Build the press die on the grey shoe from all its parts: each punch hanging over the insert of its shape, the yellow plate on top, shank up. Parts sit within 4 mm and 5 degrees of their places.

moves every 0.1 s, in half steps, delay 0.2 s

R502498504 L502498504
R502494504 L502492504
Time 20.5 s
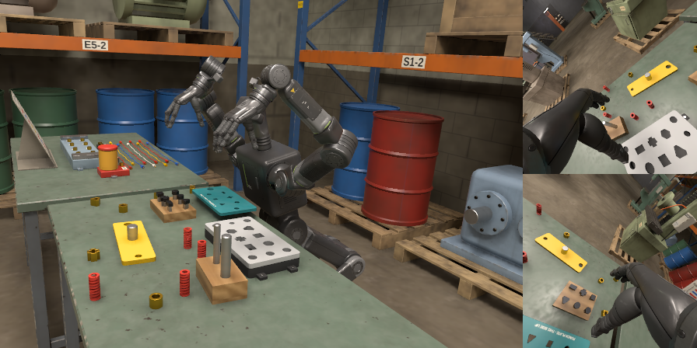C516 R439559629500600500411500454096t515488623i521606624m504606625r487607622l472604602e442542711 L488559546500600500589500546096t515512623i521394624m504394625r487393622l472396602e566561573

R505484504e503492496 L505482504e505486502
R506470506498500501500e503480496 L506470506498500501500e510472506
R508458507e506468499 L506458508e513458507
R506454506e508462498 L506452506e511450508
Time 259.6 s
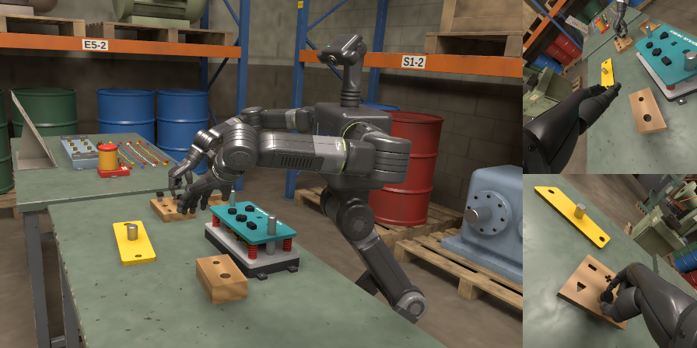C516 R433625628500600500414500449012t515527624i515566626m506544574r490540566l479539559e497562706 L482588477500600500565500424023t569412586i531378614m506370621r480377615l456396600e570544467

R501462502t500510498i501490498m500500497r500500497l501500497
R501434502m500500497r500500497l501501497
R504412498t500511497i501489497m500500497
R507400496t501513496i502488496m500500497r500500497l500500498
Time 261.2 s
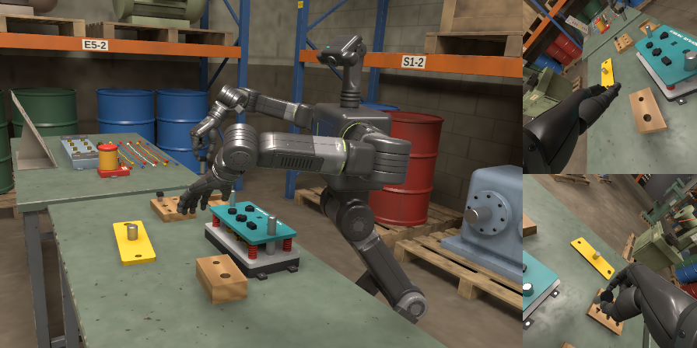C516 R462581599499600501419500442011t515529624i516565625m506545563r490542556l478541551e488540690 L482588477500600500565500424023t569412586i531378614m506370621r480377615l456396600e570544467

R594498409500490500500
R592496410498492501500
R594496409497492499500
R592498410499490498500
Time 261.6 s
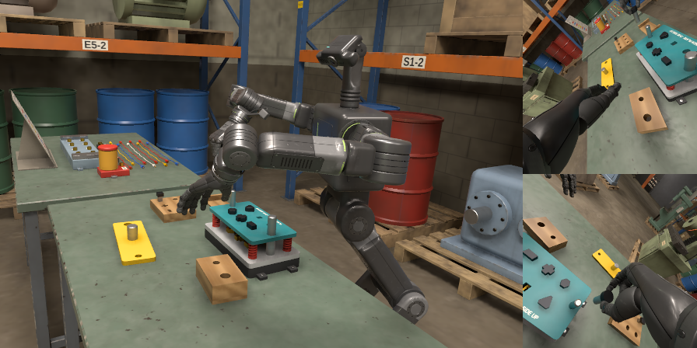C516 R482581579500600501423500437011t515529624i516565625m506545563r490543556l478541551e483536669 L482588477500600500565500424023t569412586i531378614m506370621r480377615l456396600e570544467

R591498411500490500500
R589498412500492500500
R585504421498494501500e527472390
R572518434498494501500e530480407
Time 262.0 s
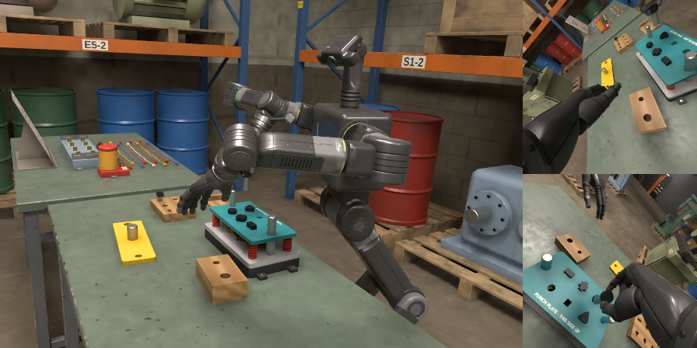C516 R501581559500600500427500432011t515529624i516565625m506545563r490543556l478541551e484533644 L482588477500600500565500424023t569412586i531378614m506370621r480377615l456396600e570544467

R550538453498494501500e520502432
R531562472e509530452
R515568490e502538470
R505566497e496558480
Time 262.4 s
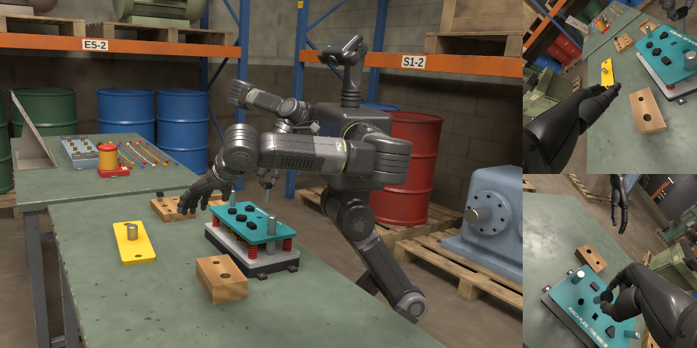C516 R513586546500600500429500429011t516529624i516565625m506545563r490543556l478541551e488531631 L482588477500600500565500424023t569412586i531378614m506370621r480377615l456396600e570544467

R503548501e493560488
Re497536495
R502502504
R502496504500500500500
